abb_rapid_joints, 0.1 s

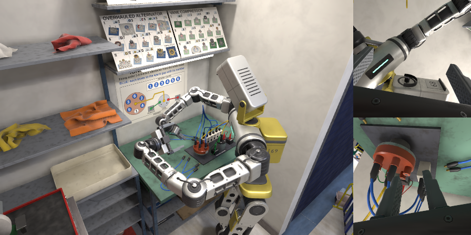R joints 92 42 -118 82 -69 104 -13, 363 -306 146, -65 -19 -73, 62 -69 -37, 32. L joints 83 33 -76 77 -15 92 -130, 388 38 413, -69 -71 -13, 41 -53 74, 110. Torso joints 472. Base. Camera 342 911 1043, 4 -86 -52, -100 -5 -1
T_ROB_R: MoveAbsJ [92.2,42.2,-118.4,81.8,-69.1,104.2,-13.4], vmax, fine, tool0;
T_ROB_R: g_MoveTo 31.5;
T_ROB_L: MoveAbsJ [83.2,32.8,-76.1,77.4,-15.0,91.7,-130.0], vmax, fine, tool0;
T_ROB_L: g_MoveTo 110.0;
Set_torso [471.6];
Set_base [0.0,0.0,0.0];

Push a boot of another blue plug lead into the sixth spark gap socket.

T_ROB_R: MoveAbsJ [91.6,47.1,-116.6,82.2,-71.5,102.4,-29.8], vmax, fine, tool0;
T_ROB_L: MoveAbsJ [83.2,32.8,-76.1,77.3,-15.0,91.7,-130.0], vmax, fine, tool0;
Set_base [-0.1,0.1,0.0];
